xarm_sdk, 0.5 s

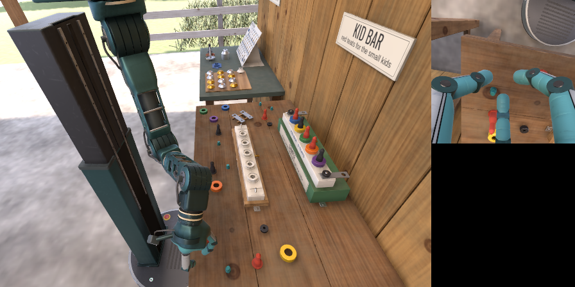R 264 -359 109, 0 0 -100, 23 97 0, 33, tips 0 -25 152, 21 12 152, -21 12 152. Base. Camera 370 -644 747, -8 77 -64, 100 6 -5
arm.set_servo_cartesian([264.2, -358.8, 109.3, -179.9, 0.0, 166.7])
arm.set_gripper_position(189)
arm.move_thumb(0.0, -24.8, 152.3)
arm.move_index(21.4, 12.4, 152.0)
arm.move_middle(-21.4, 12.4, 152.0)
base.move(0.0, 0.0, 0.0)

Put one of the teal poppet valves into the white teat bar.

arm.set_servo_cartesian([262.4, -359.0, 109.7, -179.9, 0.1, 166.7])
arm.set_gripper_position(192)
arm.move_index(22.0, 12.1, 152.1)
arm.move_middle(-22.0, 12.1, 152.1)
base.move(84.9, 0.6, 0.9)
